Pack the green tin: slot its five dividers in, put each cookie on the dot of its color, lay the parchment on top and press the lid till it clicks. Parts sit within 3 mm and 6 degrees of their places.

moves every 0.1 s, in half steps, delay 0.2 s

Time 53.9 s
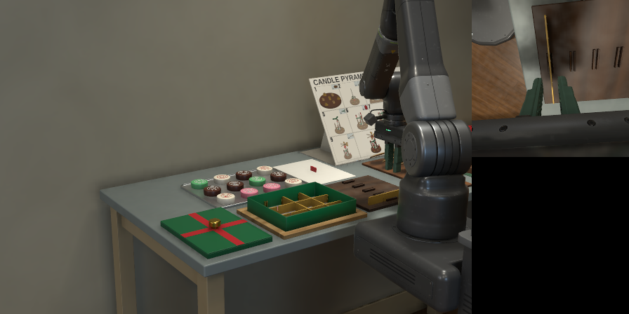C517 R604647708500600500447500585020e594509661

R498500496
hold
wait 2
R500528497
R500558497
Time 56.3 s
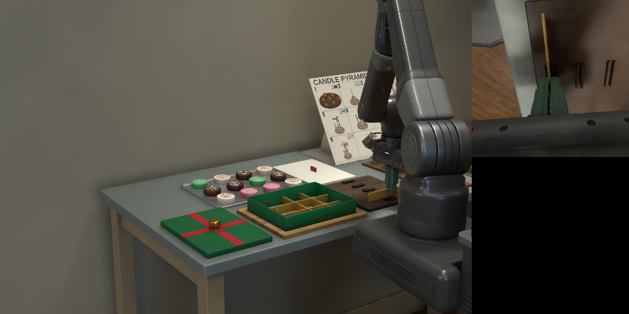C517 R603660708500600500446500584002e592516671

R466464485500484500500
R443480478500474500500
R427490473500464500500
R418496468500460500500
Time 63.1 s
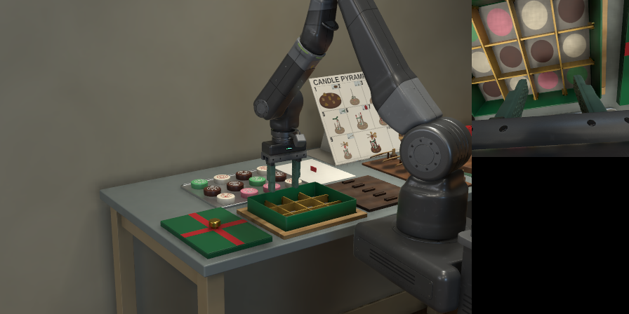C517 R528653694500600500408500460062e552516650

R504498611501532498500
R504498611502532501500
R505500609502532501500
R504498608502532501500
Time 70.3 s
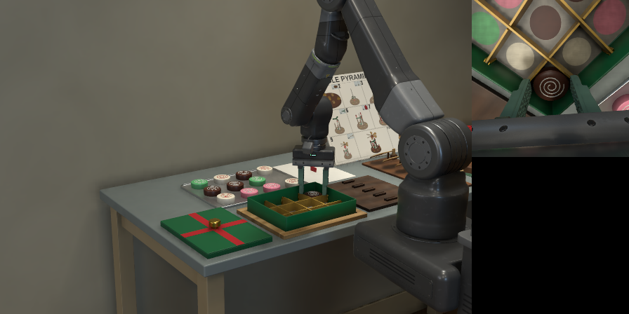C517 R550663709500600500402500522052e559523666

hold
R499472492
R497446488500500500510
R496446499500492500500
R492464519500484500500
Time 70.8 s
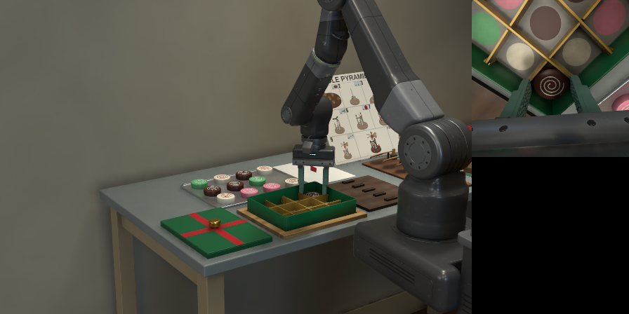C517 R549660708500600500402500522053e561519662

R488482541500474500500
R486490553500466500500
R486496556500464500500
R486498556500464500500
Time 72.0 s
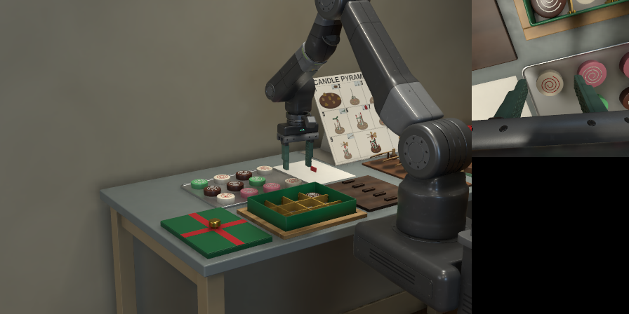C517 R540654738500600499411500455062e559531676

R498524506
R500520500
R501512498
hold
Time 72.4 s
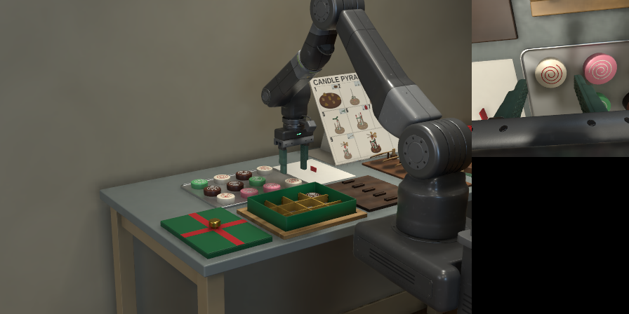C517 R539659743501600500415500447062e557536679

hold
R501506498
R501516498
R501524498
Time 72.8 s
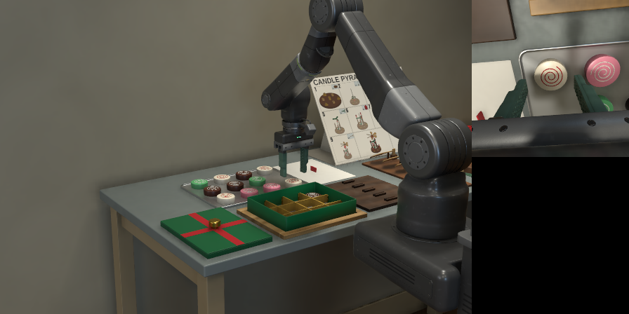C517 R539660743501600500415501447062e557536680

R501526498
R501520498
R501510498
hold
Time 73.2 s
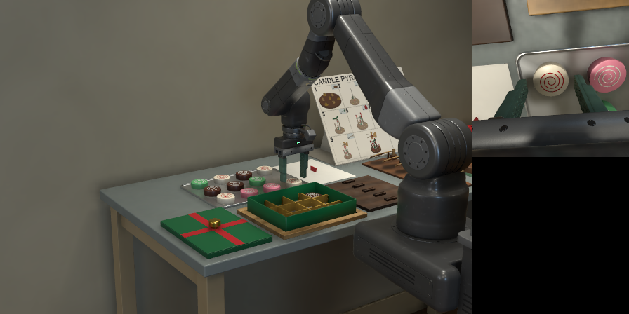C517 R539665743501600500415501447062e556539681

hold
R501500498502500501497
hold
hold
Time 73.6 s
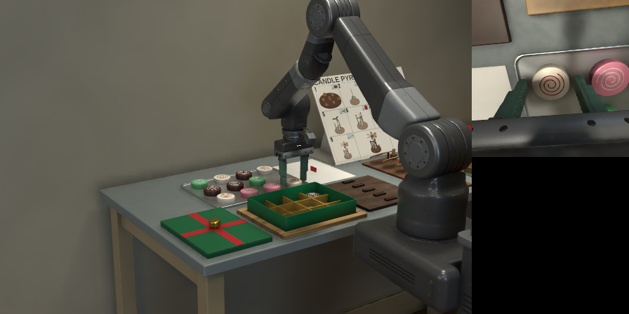C517 R539666743501600500415501447062e556540682

R500498497500500500497
hold
R501498498500500500497
hold
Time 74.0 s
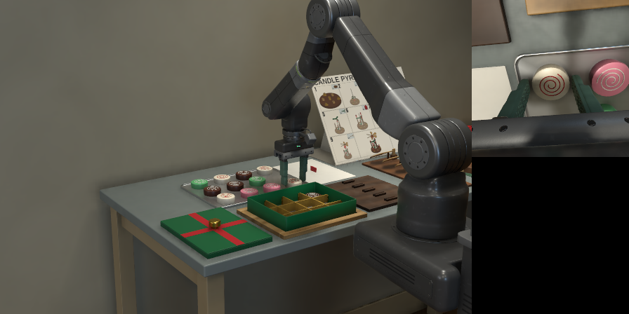C517 R539667742500600501415500447056e556540682

R501498498500500500497
hold
R501498498500500500497
hold
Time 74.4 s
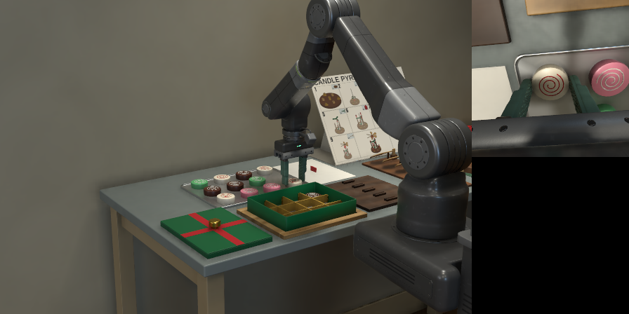C517 R539667742500600500415500447050e556540682

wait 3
R501468498
R500438497
R500430487
R501444470
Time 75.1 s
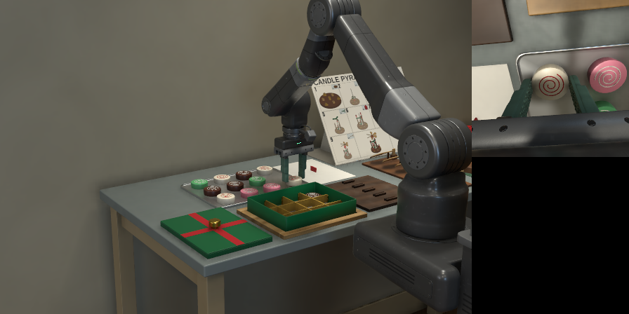C517 R539660743500600501415500447050e557536679

R499462438
R499476405
R499488389
R500496388
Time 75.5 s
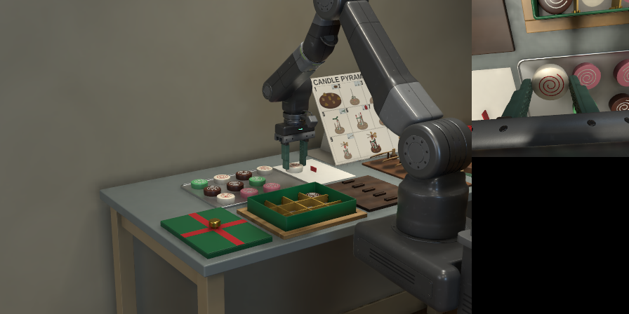C517 R539652730500600501415501447050e559525669

R500502395
R499506405
R501512432
R501520460
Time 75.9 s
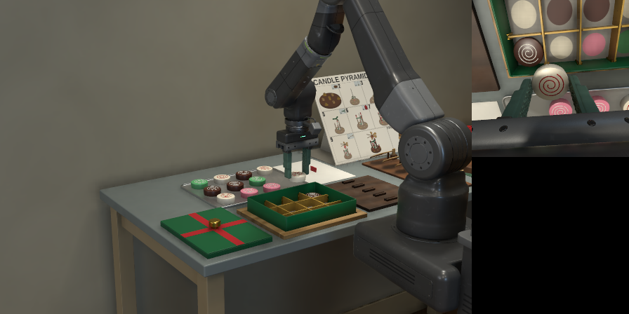C517 R538652708500600501415501447050e558517658

R500526484
R499528494
R501516498
R503504500
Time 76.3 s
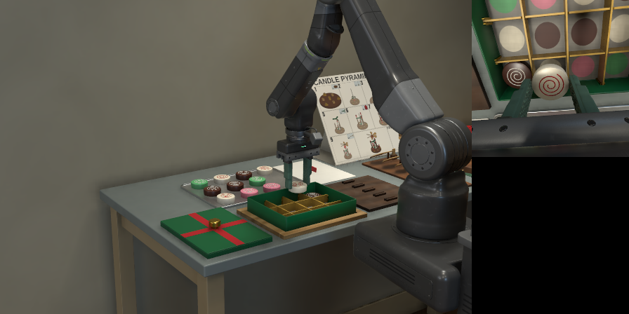C517 R538657702500600500415501447050e555519658

hold
hold
R500504500
R499512502
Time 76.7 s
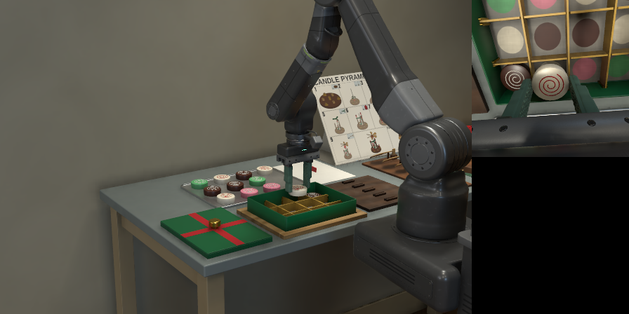C517 R538658703500600500415500447050e555519658

R500518500
R501520498
R501516498
R501512498500500500505
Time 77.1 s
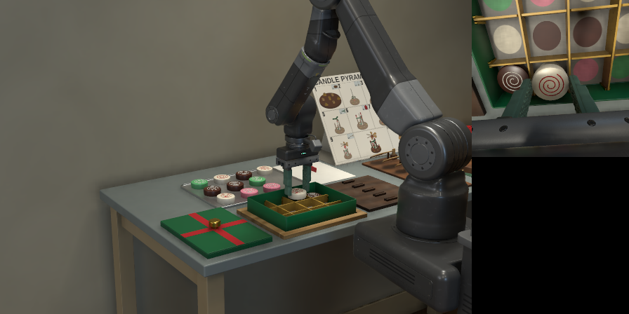C517 R538662703500600500415500447050e553522660

R501506498
hold
hold
hold
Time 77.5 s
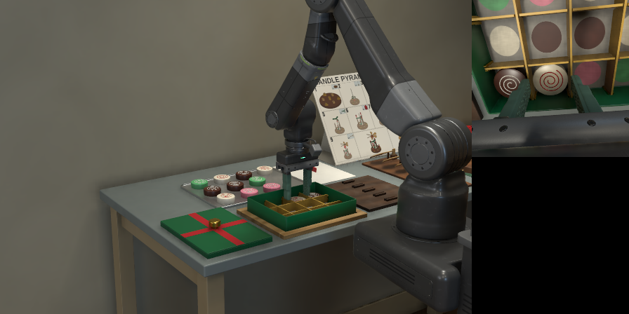C517 R538663703500600500415500447055e552523661

hold
R502470497
R501444498500500500508
R489446504
R471466518
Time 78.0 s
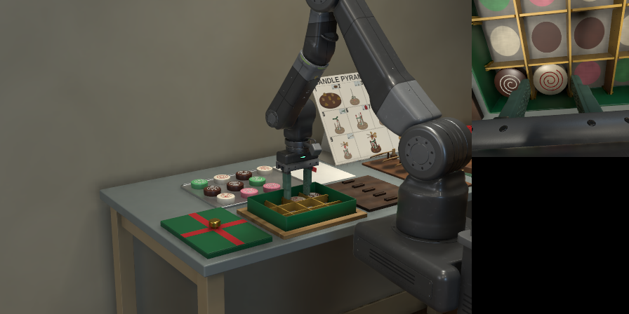C517 R538661703501600500415501447055e553522660

R443482533
R423490546
R412496553
R412500553
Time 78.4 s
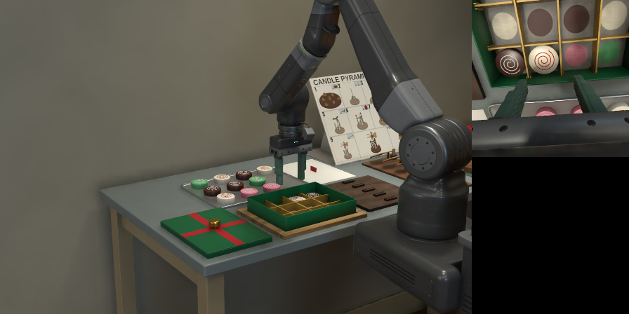C517 R529653708501600500415501447063e552521658

R419506548
R429512541
R455520528
R479526514500500503500
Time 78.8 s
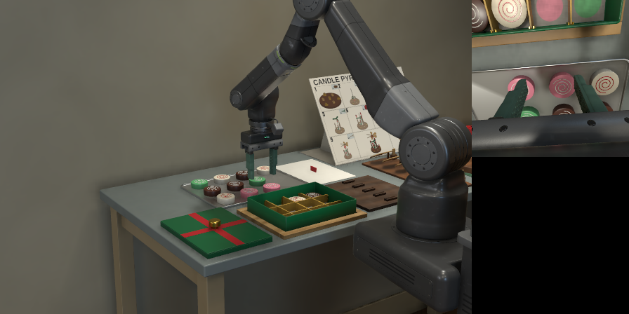C517 R511654719501600500415501447063e543531663

R495524503
R500520500
R503512500
hold
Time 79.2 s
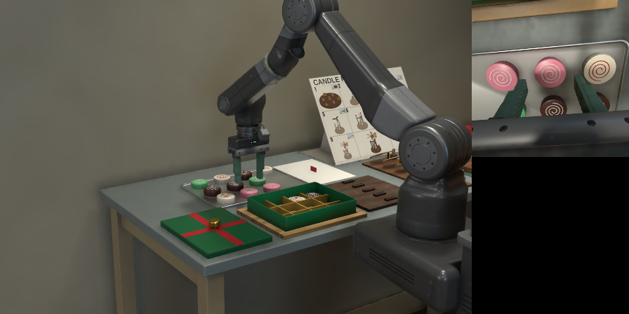C517 R506659722500600500415500447063e540536665

hold
hold
R501506498
R502516497
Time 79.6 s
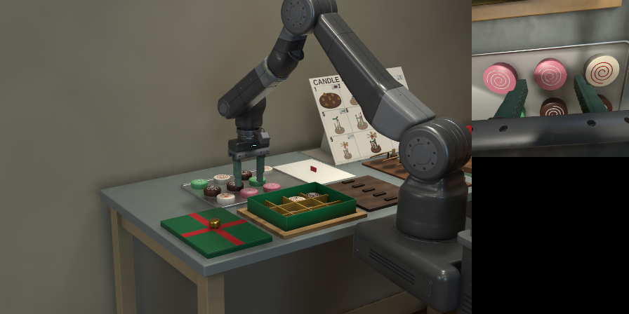C517 R506660722500600500415500447063e540536666

R502524497
R503526500
R503520500
R503510500
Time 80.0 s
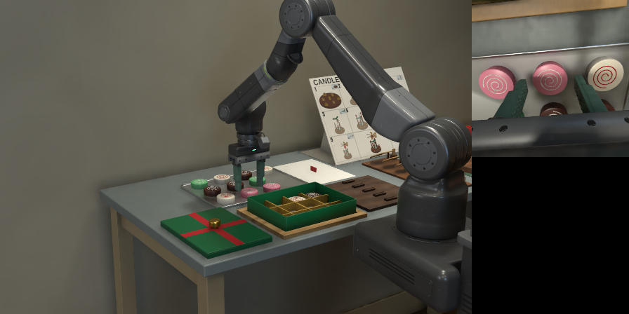C517 R506665722500600500415500447063e538539667

R501504498
hold
hold
R503498500500500500497
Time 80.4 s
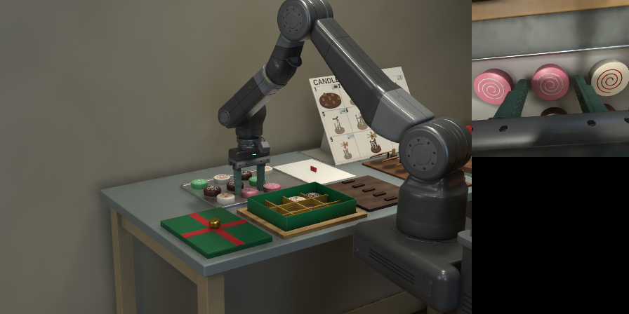C517 R506667722500600500415500447063e538540668

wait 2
R501498498
R501498498500500500497
hold
R501498498500500500497
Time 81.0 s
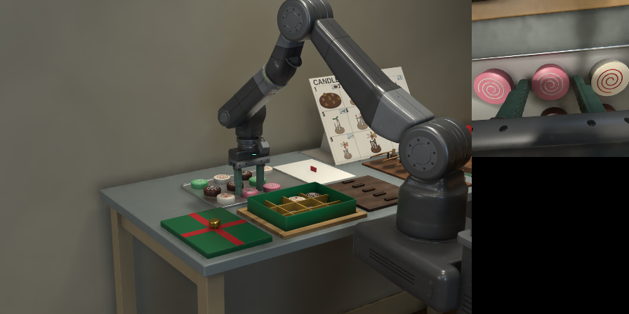C517 R506667722500600500415500447057e538540668

hold
R503498500500500500497
hold
R503498500500500500497
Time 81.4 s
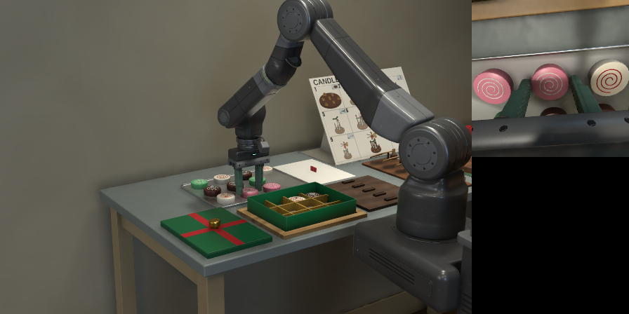C517 R506667722500600500415500447054e538540667

R501498498
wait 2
R501468498
R502438497
R506432492502500501500
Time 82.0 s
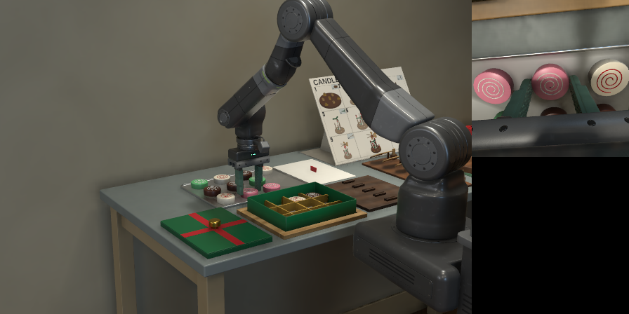C517 R506666722500600500415500447050e539539667

R515448484
R531462461
R548472436
R560484422
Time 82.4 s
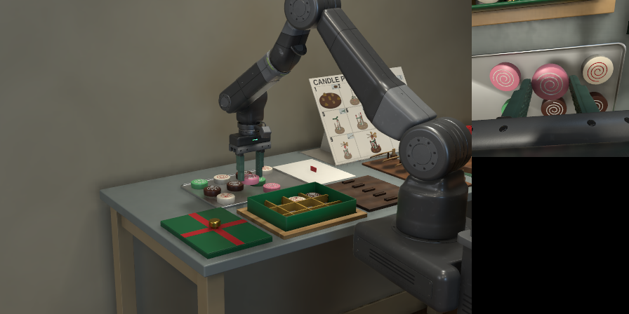C517 R508654719500600500415500447050e544529661

R562494419
R557502425
R548508436
R535514456
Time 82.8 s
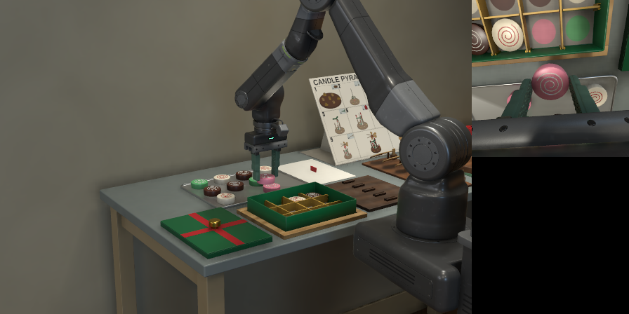C517 R520651703500600501415500447050e550519653

R520518475
R509524489
R502526497
R500518500
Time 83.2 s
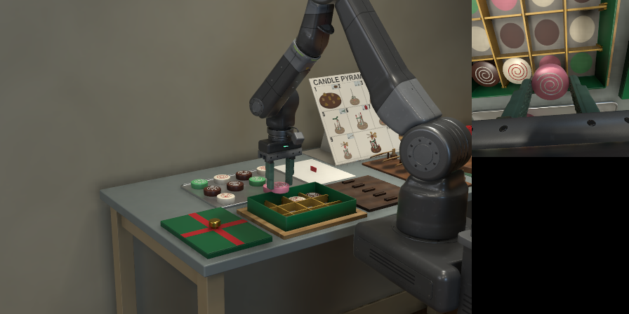C517 R526655695500600500415500447050e550518652

hold
hold
hold
R503504500
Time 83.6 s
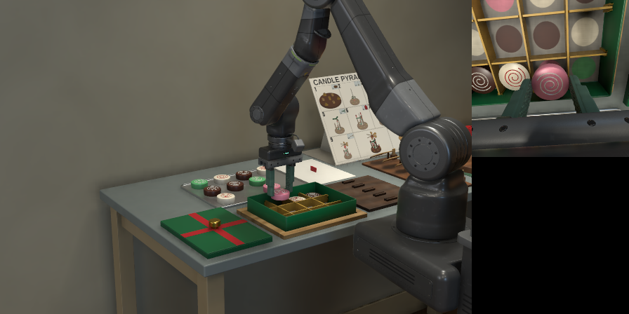C517 R526658695500600500415500447050e549520653

R502512501
R502518501
R500520500
R501516498
R501512498500500500504
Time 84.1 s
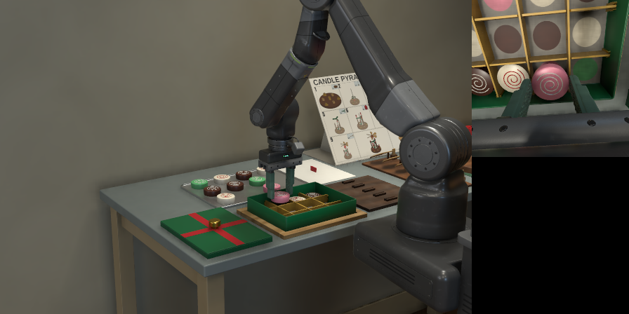C517 R526661695500600500415500447050e547522655

hold
hold
hold
hold
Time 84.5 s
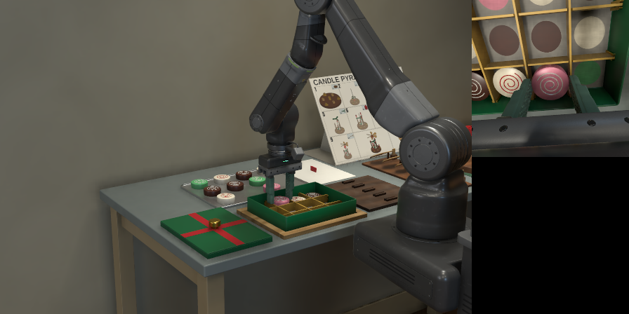C517 R526663695500600500415500447050e546523655

hold
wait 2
R502470497
R501446498500500500508
R494446511
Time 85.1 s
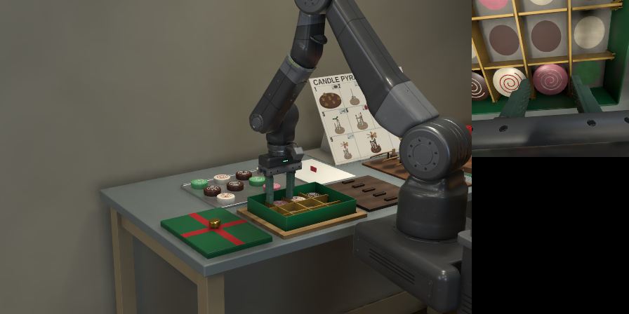C517 R526663695500600500415500447054e547522654

R481464531
R461480558
R445492579
R440498588
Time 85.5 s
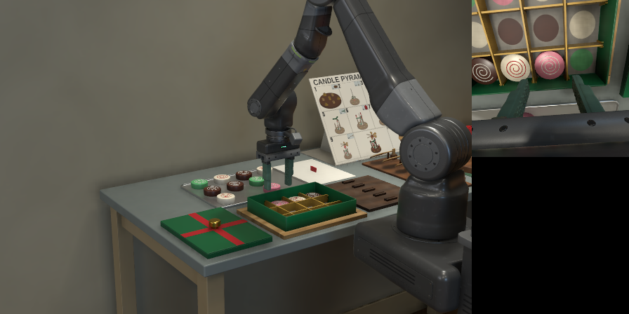C517 R523653700500600500415500447062e549520654

R439498589
R439498587
R439500587
R444506583
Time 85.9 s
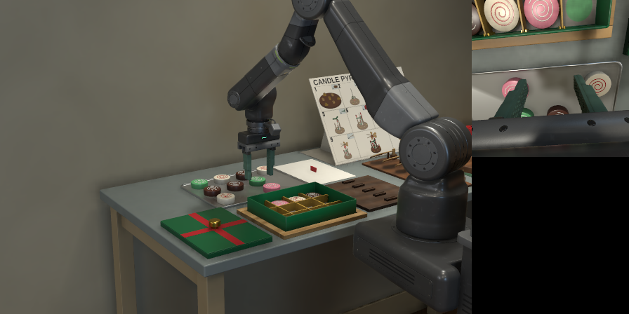C517 R511653717500600500415500447062e545528661

R450512573
R467520548
R484526523
R497524507
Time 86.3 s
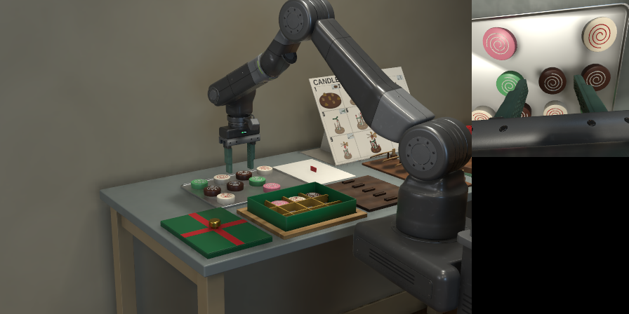C517 R498654734501600500415500447062e538542670

R500520500
R501512498
hold
hold
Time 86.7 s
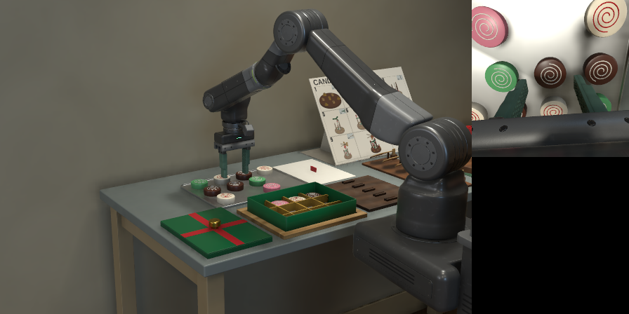C517 R496660738500600500415500447062e536548673

hold
R504506498
R504516498
R504524498
R501526498
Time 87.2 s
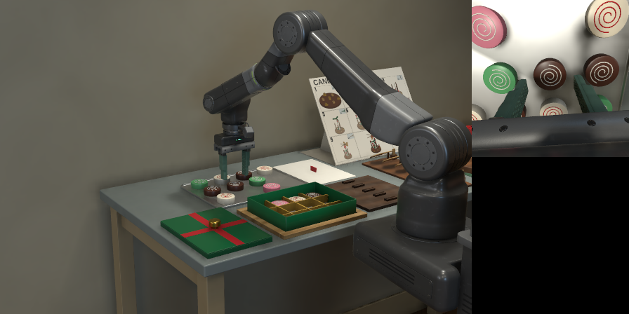C517 R496661737500600500415500447062e536549673

R501520498
R501510498
hold
R503500500
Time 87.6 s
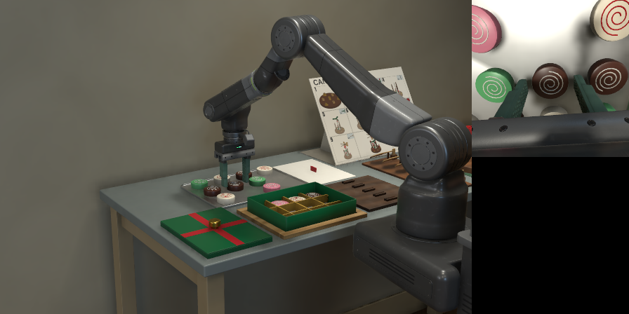C517 R496666737500600500415500447062e535551674

R503498500500500500497
hold
hold
R501498498500500500497
hold
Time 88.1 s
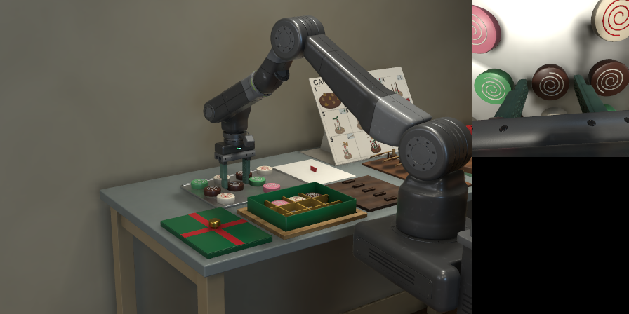C517 R496667737500600500415500447059e535552674

R501498498500500500497
hold
R503498500500500500497
hold
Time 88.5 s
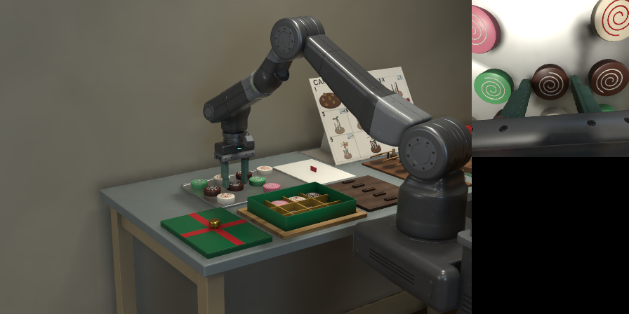C517 R496666737500600500415500447053e534552674

R503498500502500501497
hold
hold
hold
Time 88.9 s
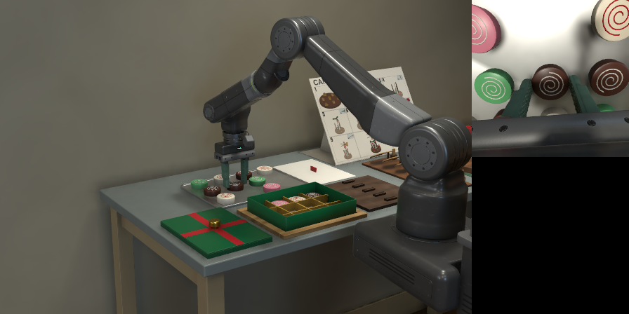C517 R496666737500600500415500447050e535551674

hold
R501468498
R502438497
R506432492
R514448483
R530462460
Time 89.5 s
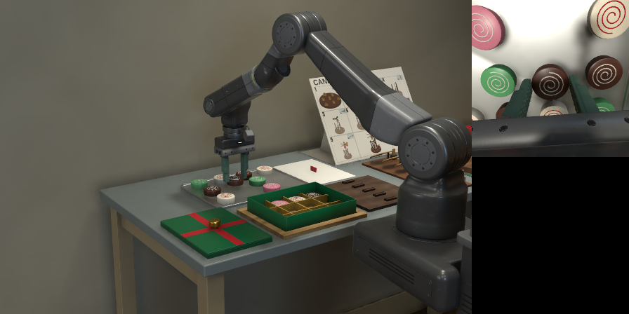C517 R496658737500600501415500447050e537545672

R545472434
R556484420
R559494417
R559498417
